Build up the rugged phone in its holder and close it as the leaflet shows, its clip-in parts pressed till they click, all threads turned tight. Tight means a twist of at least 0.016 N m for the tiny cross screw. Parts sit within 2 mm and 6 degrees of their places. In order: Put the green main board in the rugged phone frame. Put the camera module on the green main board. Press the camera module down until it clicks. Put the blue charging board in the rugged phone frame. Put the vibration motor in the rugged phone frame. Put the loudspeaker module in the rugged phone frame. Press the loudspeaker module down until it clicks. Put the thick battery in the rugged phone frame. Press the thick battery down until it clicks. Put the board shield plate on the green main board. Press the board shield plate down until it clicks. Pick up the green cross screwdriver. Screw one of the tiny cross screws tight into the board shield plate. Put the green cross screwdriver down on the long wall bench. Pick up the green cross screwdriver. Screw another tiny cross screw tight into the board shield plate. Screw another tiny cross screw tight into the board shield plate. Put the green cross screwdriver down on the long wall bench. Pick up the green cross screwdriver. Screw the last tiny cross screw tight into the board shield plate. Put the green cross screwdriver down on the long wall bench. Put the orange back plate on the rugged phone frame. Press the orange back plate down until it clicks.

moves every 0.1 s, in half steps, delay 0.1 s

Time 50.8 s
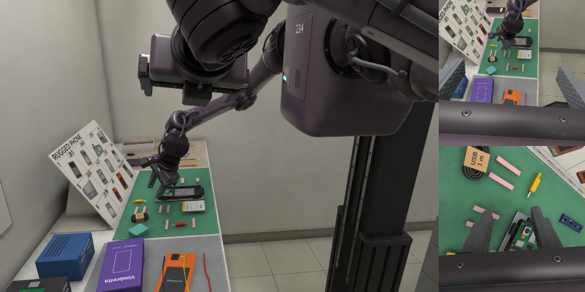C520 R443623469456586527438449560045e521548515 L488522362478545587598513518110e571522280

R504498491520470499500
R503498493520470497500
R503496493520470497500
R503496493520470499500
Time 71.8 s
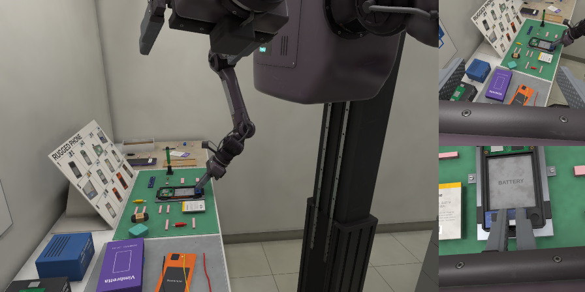C520 R479637499436577492490501599008e504517529 L491506349455545577589513544110e593506292

R502510501
hold
R502502501
hold
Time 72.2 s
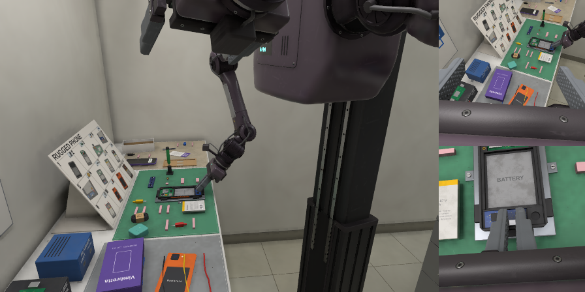C520 R479639499436576492490501599008e505518529 L491506349455545577589513544110e593506292

hold
R502498501
R502496501
R501494503502498501500
R501494503504498500500
hold
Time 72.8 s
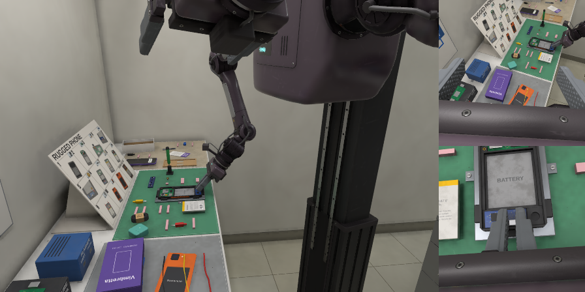C520 R479638500436576493489500599008e504517529 L491506349455545577589513544110e593506292

hold
R502502501
R502504501
R502506501
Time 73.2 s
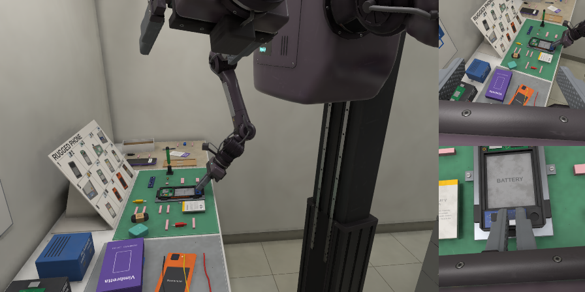C520 R478638500436577493489499599008e504517529 L491506349455545577589513544110e593506292

hold
R502502501
hold
hold
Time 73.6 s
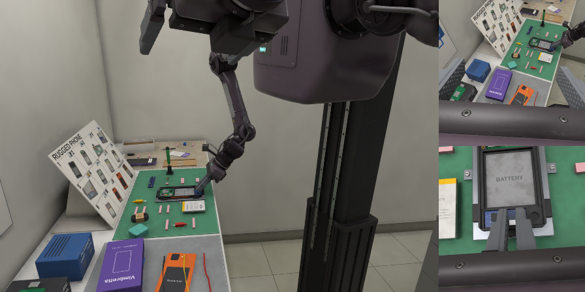C520 R478639500436577493489499599008e504518529 L491506349455545577589513544110e593506292

R502500501502500501500
hold
R503500499502500501500
hold
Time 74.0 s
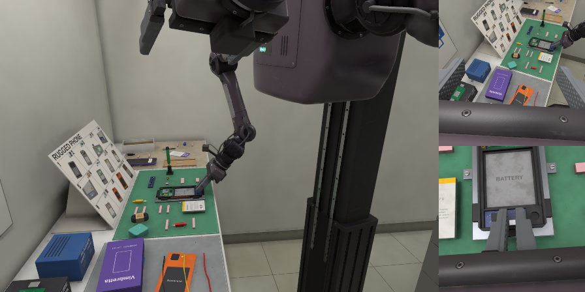C520 R478639500436577494489498599008e505518529 L491506349455545577589513544110e593506292

hold
R502500501
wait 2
R502500501500500500504
hold
R502496501
R502490501
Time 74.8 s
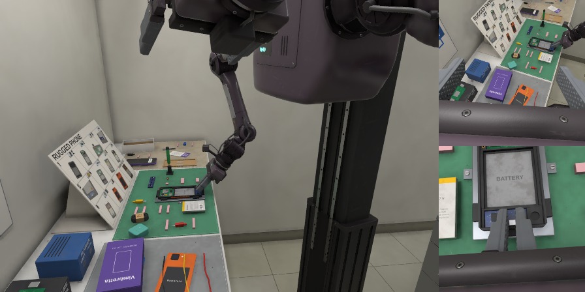C520 R479639500436577495489498599012e505518529 L491506349455545577589513544110e593506292

R502486501
R502484501
R502484501
R502484501
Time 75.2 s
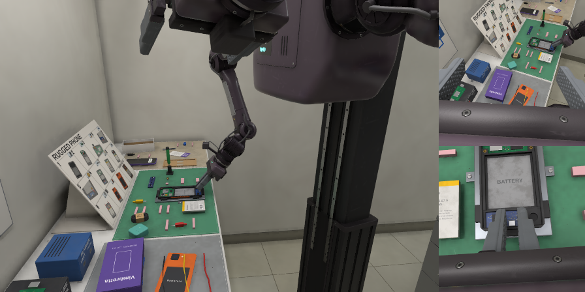C520 R479636500436577495489498599012e504516530 L491506349455545577589513544110e593506292

R502488501
R500490500
R500494500500500500530
hold
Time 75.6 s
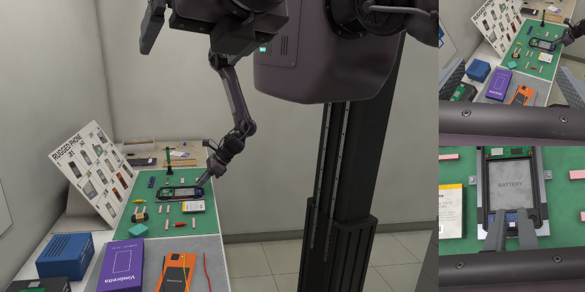C520 R479634500436577495489498599012e504514531 L491506349455545577589513544110e593506292

R502498501
hold
hold
hold
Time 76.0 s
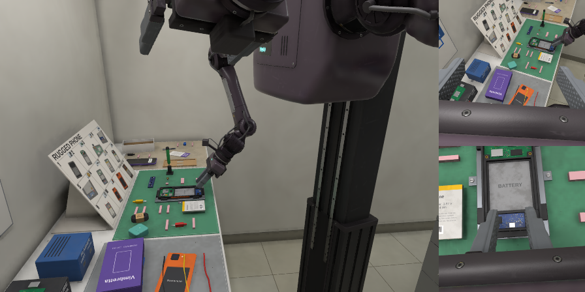C520 R479633500436577495489498599042e504514531 L491506349455545577589513544110e593506292

hold
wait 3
R490488509499502502500
R475476522500506504500
R452480542502510507500
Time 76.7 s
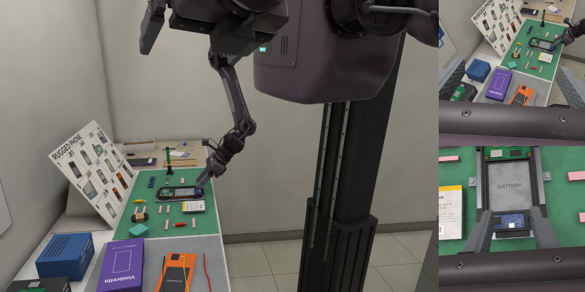C520 R477632501435576495490498599042e503511531 L491506349455545577589513544110e593506292

R433490558500512511500
R422492567500514513500
R420494566498516510500
R420494566497516507500
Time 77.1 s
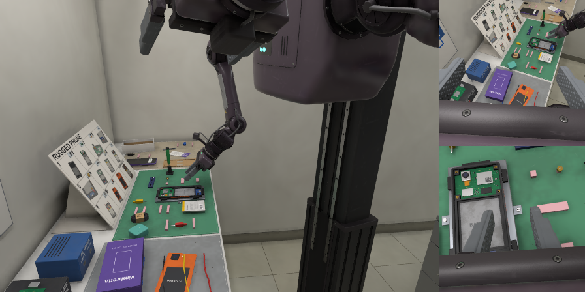C520 R461629514429571502500497600042e501508532 L491506349455545577589513544110e593506292

R424494567497516507500
R427500563498514506500e485502494
R438510552499512504500
R463520531499508504500
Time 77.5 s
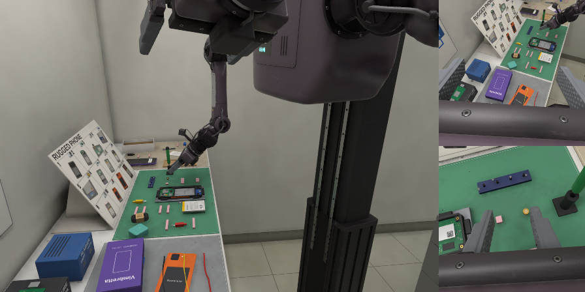C520 R444630528427567509512500599042e499509531 L491506349455545577589513544110e593506292

R492530510
R503520499
R504504500
hold
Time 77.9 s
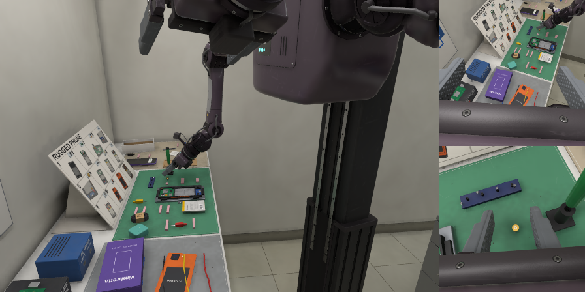C520 R441634531426567510514500599042e499513529 L491506349455545577589513544110e593506292

hold
L502500501
hold
R503500499500500500480
R502510501
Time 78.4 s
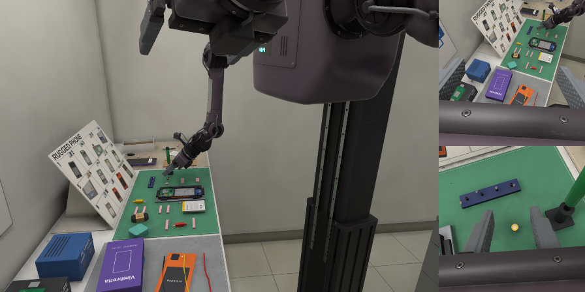C520 R441634531426567510514500599042e499513529 L491506349455545577589513544110e593506292

R504518501501500498475
R504522501
R502522501
R503514499
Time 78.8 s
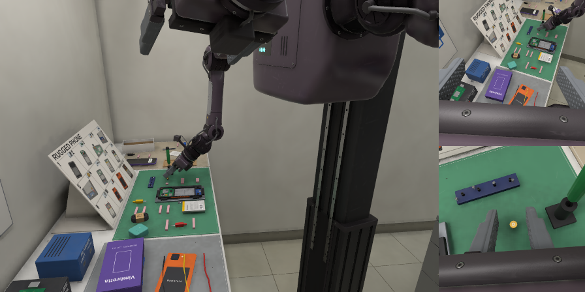C520 R441639531427567510514500599019e499518527 L491506349455545577589513544110e593506292

hold
hold
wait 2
R502500501
R502502501
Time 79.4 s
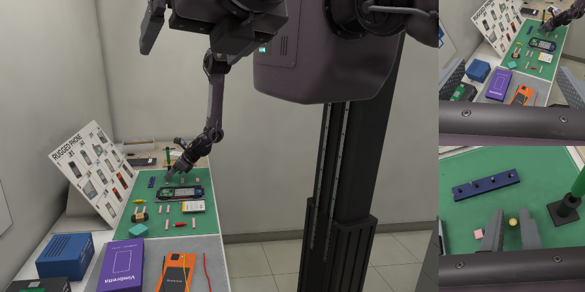C520 R441640531427567511514500599017e500518527 L491506349455545577589513544110e593506292

hold
hold
hold
R502498501500500500497
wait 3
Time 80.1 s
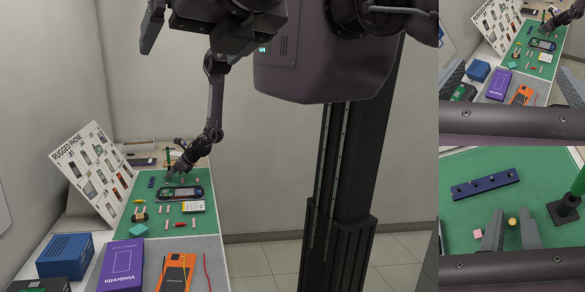C520 R441640531427567510514500599017e500519527 L491506349455545577589513544110e593506292

R503498499499500502496
hold
R502500501500500500497
hold
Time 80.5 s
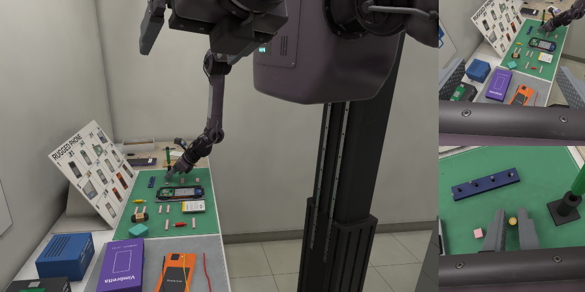C520 R442640531427567510514500599010e500519527 L491506349455545577589513544110e593506292

R500498500500500500497
hold
hold
R503498499
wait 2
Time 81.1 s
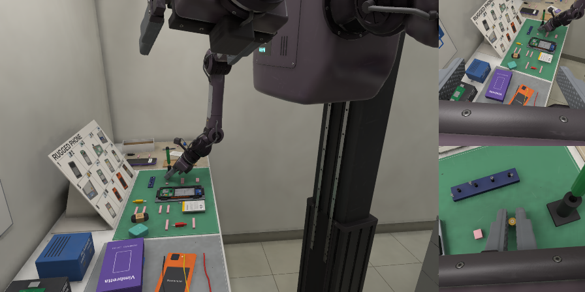C520 R441640531427567510514500599009e500519527 L491506349455545577589513544110e593506292

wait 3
R503498499
hold
hold
R503476499
R508456495502500501500
R534458478506494502500
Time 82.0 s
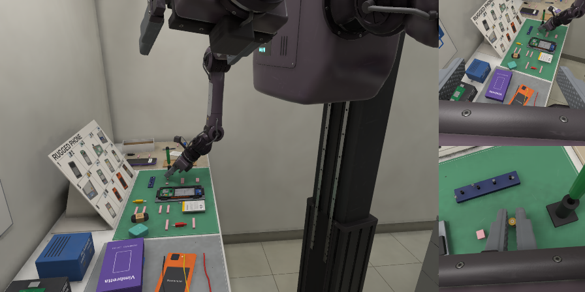C520 R442637531427567511514500599009e499517528 L491506349455545577589513544110e593506292

R562472459507488503500
R577482448509484504500
R584488442510484502500
R585492438508484501500
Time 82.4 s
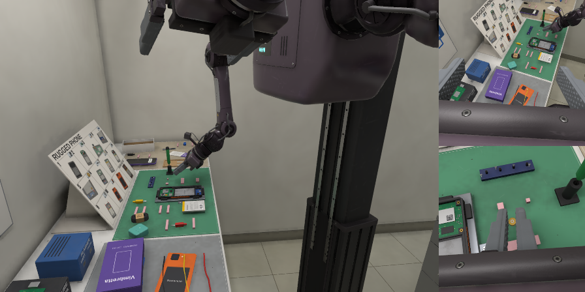C520 R458631520425566508504493600009e502513530 L491506349455545577589513544110e593506292

R583494439507484498500
R579498442505484498500
R573502448504486500500
R546516468502490501500
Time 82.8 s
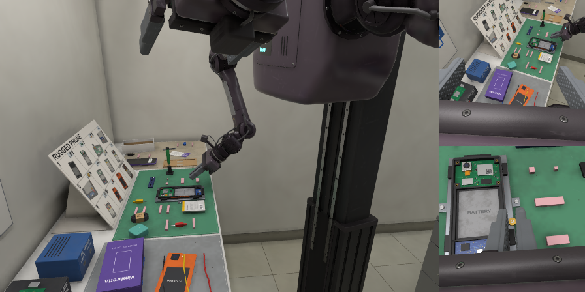C520 R475630507425566502492488599009e505518529 L491506349455545577589513544110e593506292

R519528488500496500500
R505520498
hold
R500500500
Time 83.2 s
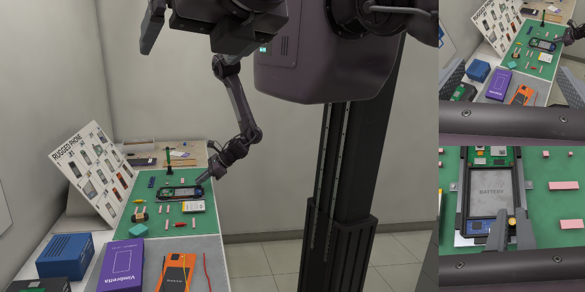C520 R477634506425566501490488599009e507522528 L491506349455545577589513544110e593505292

hold
hold
hold
R502504501
R502510501
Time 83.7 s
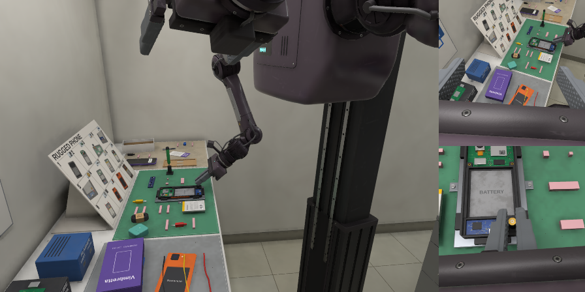C520 R477635506425567501490488599009e507522528 L491506349455545577589513544110e593506292

R502514501
R502514501
hold
hold
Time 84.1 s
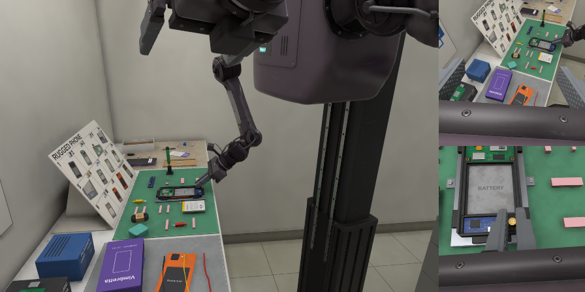C520 R477637506425566501490488599009e508524527 L491506349455545577589513544110e593506292

hold
R502496501
R502494501
R501494503501500498500
hold
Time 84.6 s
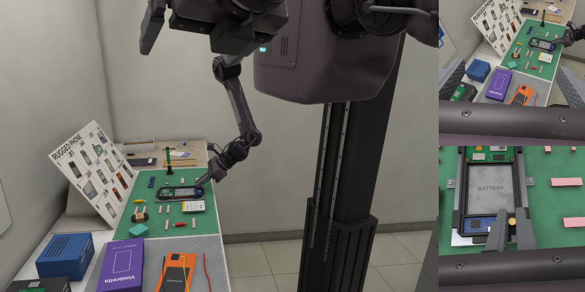C520 R477637506426567501490488599009e507523527 L491506349455545577589513544110e593506292

R501500503
hold
R502502501
R502504501
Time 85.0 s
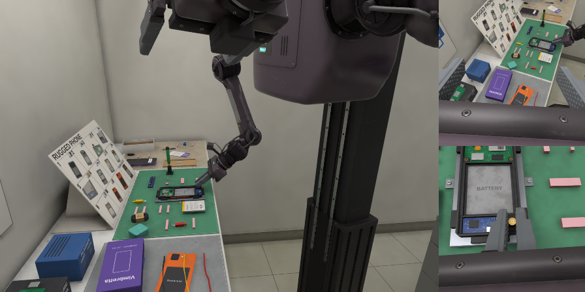C520 R477637506426567501490488599009e507523527 L491506349455545577589513544110e593506292

R502506501
R502504501
hold
hold
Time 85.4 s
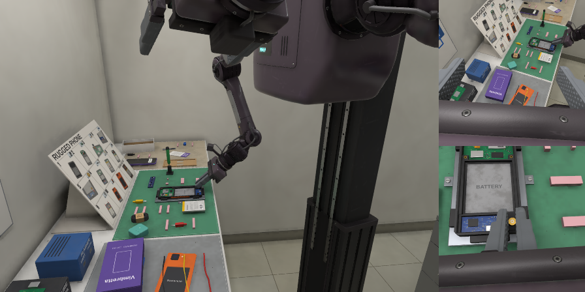C520 R477638506426567501490488599009e507524527 L491506349455545577589513544110e593506292

hold
R503500499500500500505
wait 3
R502500501
Re493500497
R501498503
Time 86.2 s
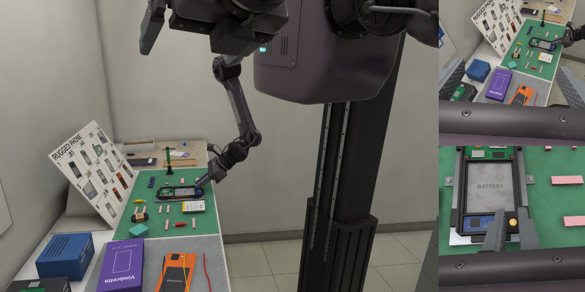C520 R477638506426567501490488599014e507524526 L491506349455545577589513544110e593506292

R500492500
R502488501
R501488503
R502488501
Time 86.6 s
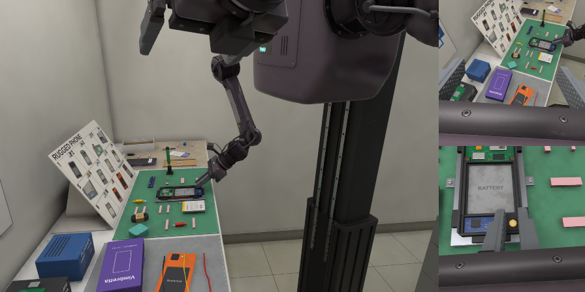C520 R477636506426567501490488599014e506522527 L491506349455545577589513544110e593506292

R503488499
R502488501
R500490500
R500494500500500500528
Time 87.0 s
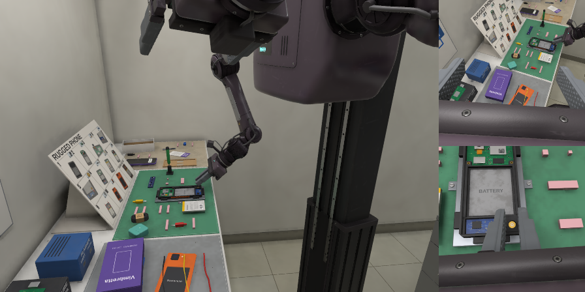C520 R477634506426567501490488599014e506520528 L491506349455545577589513544110e593506292

hold
R502498501
hold
hold
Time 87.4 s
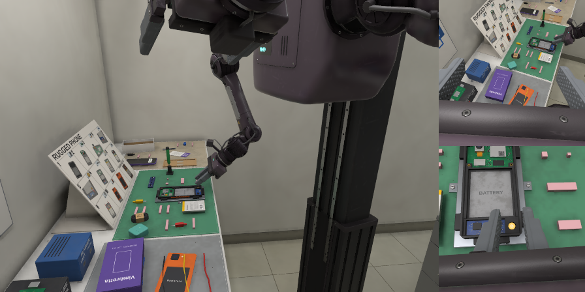C520 R477633506426567501490488599040e506520528 L491506349455545577589513544110e593506292

hold
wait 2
R502484501
R502468501
R502464501
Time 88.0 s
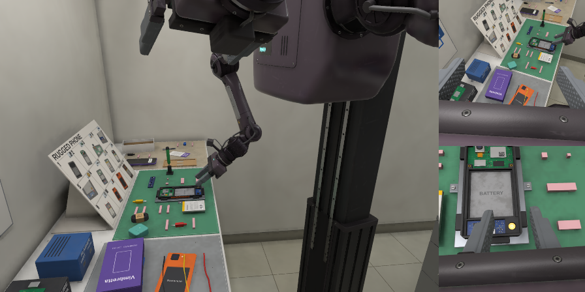C520 R477632506426567501490488599042e505519529 L491506349455545577589513544110e593506292

R502470501
R502482501
hold
hold
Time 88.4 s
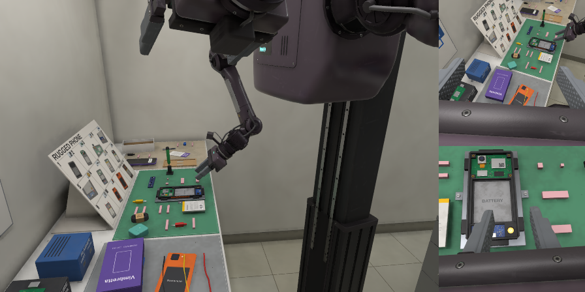C520 R477626506426568501490488599042e504514531 L491506349455545577589513544110e593506292

hold
B499498500
B497491500
R501500503 B495482500
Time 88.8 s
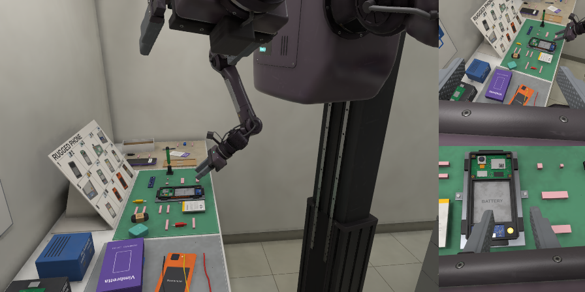C520 R477625507426567501490488599042e504514532 L491506349455545577589513544110e593506294

B492472500
B490464500
B487456500
B486451500
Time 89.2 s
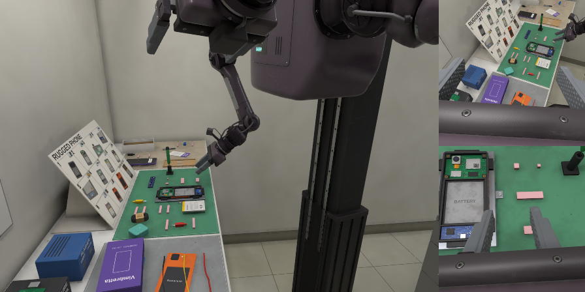C520 R476626524426567501490488599042e503514548 L490506366455545577589513544110e592506310

B484446500
B483443500
B483441500
B483441500
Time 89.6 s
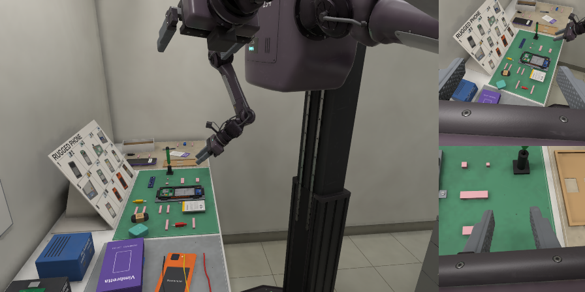C520 R474626550426567501490488599042e502514574 L488506392455545577589513544110e590506336

B484443500
B485446500
B486450499
B487456499
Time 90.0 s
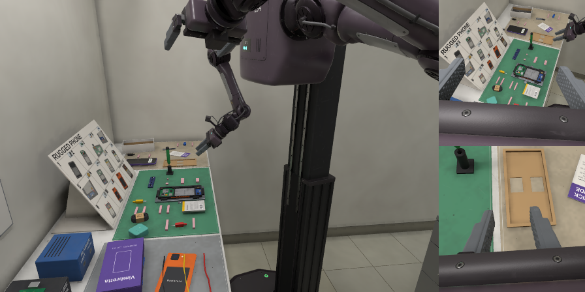C520 R472626576426567501490488599042e500514600 L486506419456545577589513544110e588505361

B489463500
B491472500
B494481500
B497490500
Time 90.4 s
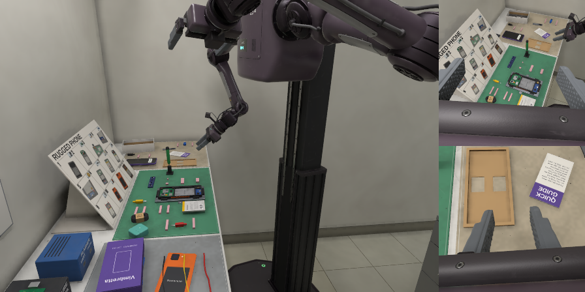C520 R472626589426567501490488599042e499514612 L485506432456545577589513544110e587506373

hold
hold
hold
hold
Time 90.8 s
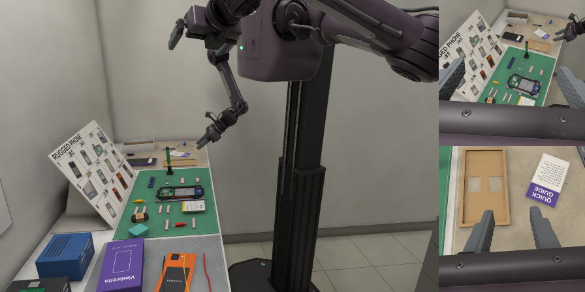C520 R472626589426567501490488599042e499514614 L485506432455545577589513544110e587506376

hold
R487502519498498499500
R467504532
R447504544496496500500
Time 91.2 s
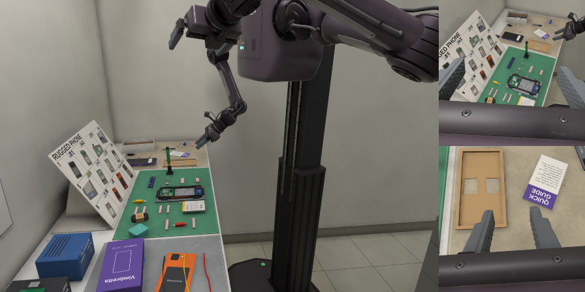C520 R468626593426568500489489599042e498512615 L486506433455545577589513544110e587506376

R433504554494494500500
R428504561494492500500
R427504564494494500500
R428504567494494500500
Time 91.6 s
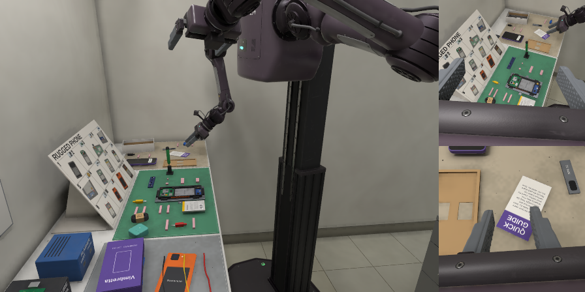C520 R452628607426567493485494599042e496507616 L485506433456545577589513544110e587506376

R429504565496494500500
R427504563496494500500
R427506563494494498500
R431510558494494498500
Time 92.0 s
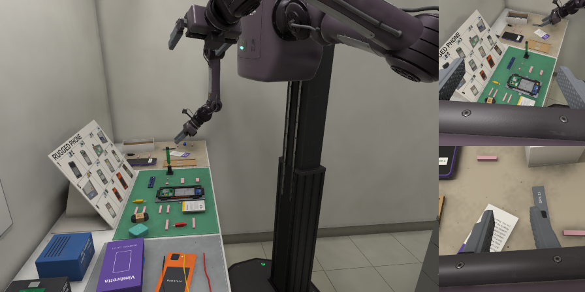C520 R437629619427567487480497598042e495509615 L485506433456545577589513544110e587506376

R443518549496494500500
R467528530
R489530511
R501518503
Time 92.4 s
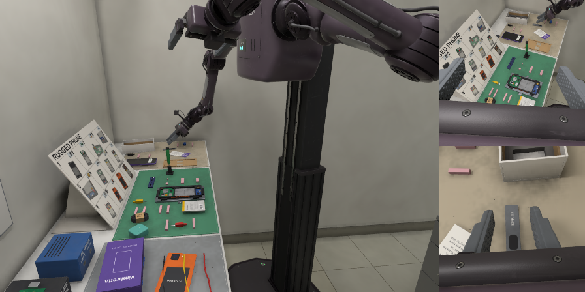C520 R426635628428567482477501597042e496524608 L485506433456545577589513544110e587506376

hold
R503498499
hold
hold
